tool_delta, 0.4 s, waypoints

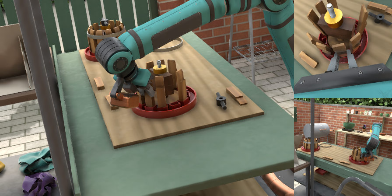R -75 618 1381, 34 79 52, 84 0 -54, 25. Base. Camera 711, -5 42 91, 99 12 0

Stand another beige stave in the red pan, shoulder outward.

R499499501500499501515 B500499500
